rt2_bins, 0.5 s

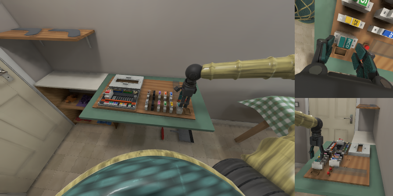R 523 -351 120, 0 0 -100, 94 -34 0, 60. Base. Head -12 46. Camera 129 -18 627, 68 -14 -72, -21 -98 0

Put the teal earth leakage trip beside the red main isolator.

0 129 125 105 128 128 128 119 128 128 128 128 128
